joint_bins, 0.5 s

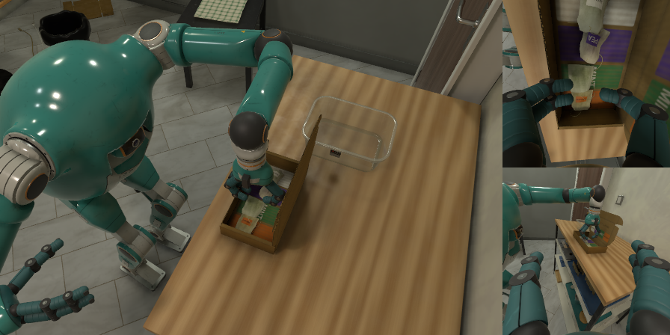R joints 16 50 66 120 140 -86 37, 328 -346 176, 38 92 -7, 90 -34 28, 126, tips 0 -75 146, 12 74 147, -12 74 147. L joints 127 43 -71 92 -84 96 83, 517 5 50, 9 0 -100, 99 9 9, 34, tips 0 26 129, 12 -25 130, -12 -25 131. Torso joints 334. Base. Camera 717 -402 818, -27 51 -82, 88 47 1

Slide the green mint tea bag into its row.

128 128 128 128 128 128 128 255 128 128 128 128 128 128 128 128 128 147 177 147 199 119 124 120 57 128 126 128 128 130 128 128 130 128 128 128 128 128
